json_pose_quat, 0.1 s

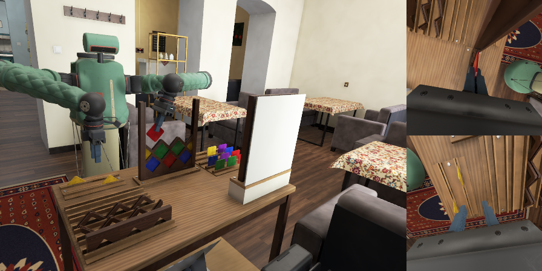R 926 -162 153, -1 0 -100, 99 15 -1, 36. L 896 92 240, 5 -34 -94, -99 -15 1, 2. Base. Camera 1873 -271 554, -81 50 -31, 50 86 8
{"right": {"position": [0.926, -0.162, 0.153], "rotation": [0.002, -0.653, -0.757, 0.001], "gripper": 0.036}, "left": {"position": [0.896, 0.092, 0.240], "rotation": [0.117, 0.747, -0.640, 0.132], "gripper": 0.002}, "base": [0.000, 0.000, 0.000]}

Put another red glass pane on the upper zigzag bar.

{"right": {"position": [0.925, -0.162, 0.153], "rotation": [0.001, -0.653, -0.757, 0.002]}, "left": {"position": [0.898, 0.083, 0.222], "rotation": [0.116, 0.748, -0.640, 0.134], "gripper": 0.000}}
